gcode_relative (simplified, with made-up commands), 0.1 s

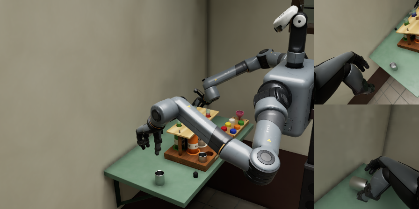R 683 -271 56, 53 24 -81, 39 -92 -2, 68, tips 17 5 124, 27 89 125, 6 89 125, -13 40 67. L 415 483 268, 0 1 -100, -97 23 0, 50, tips 17 -14 123, 27 -79 124, 6 -80 125, -13 -40 66. Base. Camera -300 1356 960, 56 -72 -41, -81 -59 -5

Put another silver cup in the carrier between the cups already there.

T1 G91 G1 X0.5 Y0.3 Z-0.9 A0.0 B0.0 C0.0 S68.3
